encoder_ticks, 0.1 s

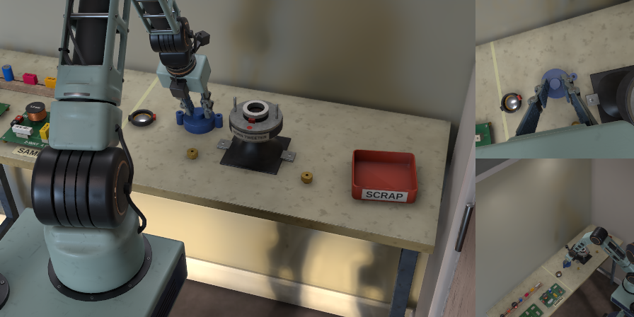R joints -12 44 -5 105 -2 6 10, 624 75 49, 42 1 -91, 2 -100 0, 32. Torso joints 377. Base. Camera -527 -402 944, 72 24 -64, 30 -95 -2
1906,2550,1993,3247,2027,2116,2165,32,377,0,0,2048

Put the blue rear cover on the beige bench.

1908,2550,1995,3248,2027,2114,2164,40,377,0,0,2048
